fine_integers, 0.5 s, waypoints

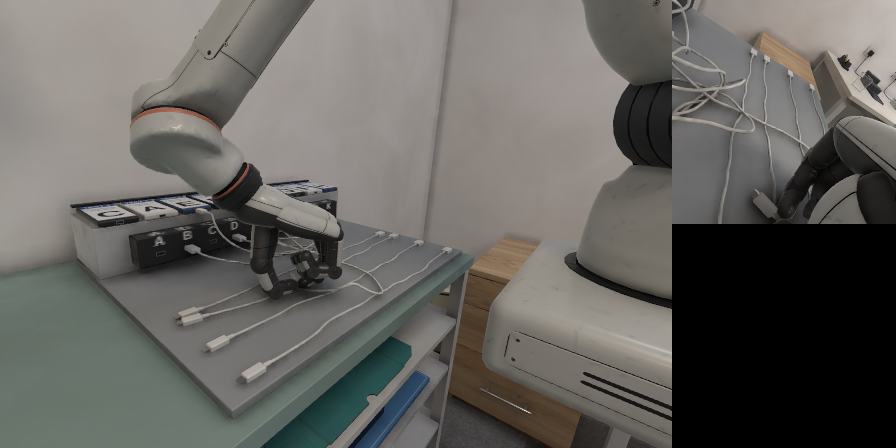R 456 161 10, -4 -11 -99, -28 -95 12, 0, tips 24 50 152, 27 75 156, 9 62 104, -14 57 93, -30 55 84. Base. Camera 123 486 254, 62 -74 -27, -76 -65 5
45612,16053,958,29944,-4346,-368,0,2383,5049,15166,2660,7467,15614,912,6175,10423,-1389,5714,9274,-3040,5540,8389,0,0,0

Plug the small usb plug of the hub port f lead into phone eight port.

45559,15992,251,29864,-4300,-525,0,2685,6727,14513,3029,5762,14515,916,6192,9519,-1375,5748,8468,-2889,5646,7726,2,7,-1
